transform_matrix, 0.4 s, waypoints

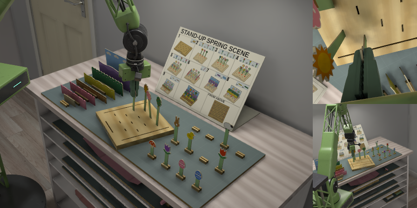R 691 184 88, -3 -3 -100, -71 -70 5, 2. Base. Camera 1148 -917 806, -27 80 -53, 95 32 1
matrix: 0.704 -0.709 -0.034 0.691 -0.710 -0.703 -0.034 0.184 0.000 0.048 -0.999 0.088; gripper: 0.002
base: 0.000 0.000 0.000

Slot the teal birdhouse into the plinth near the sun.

matrix: 0.704 -0.709 -0.041 0.691 -0.710 -0.703 -0.036 0.184 -0.003 0.055 -0.998 0.087; gripper: 0.012
